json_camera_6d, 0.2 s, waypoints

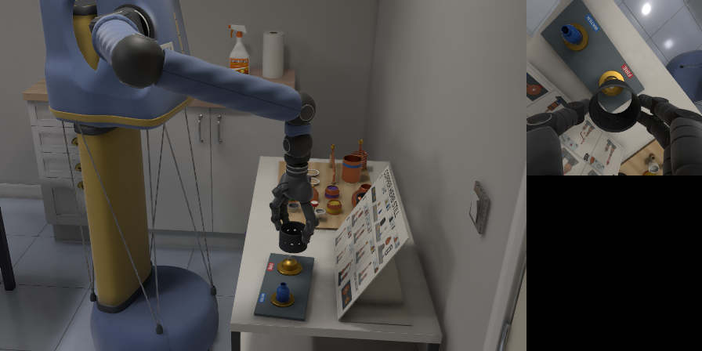R 88 152 1673, -2 90 44, -64 -35 69, 73, tips 0 -48 176, 15 47 178, -15 47 178. Base. Camera 994, 2 -90 -43
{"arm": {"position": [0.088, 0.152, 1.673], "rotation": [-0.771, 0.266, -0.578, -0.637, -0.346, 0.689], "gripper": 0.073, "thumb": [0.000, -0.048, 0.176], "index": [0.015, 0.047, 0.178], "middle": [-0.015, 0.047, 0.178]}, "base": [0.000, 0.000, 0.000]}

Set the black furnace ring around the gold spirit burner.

{"arm": {"position": [0.077, 0.180, 1.666], "rotation": [-0.776, 0.264, -0.573, -0.630, -0.349, 0.694], "gripper": 0.058, "thumb": [0.000, -0.029, 0.173], "index": [0.015, 0.032, 0.176], "middle": [-0.015, 0.032, 0.176]}, "base": [0.000, 0.000, 0.000]}
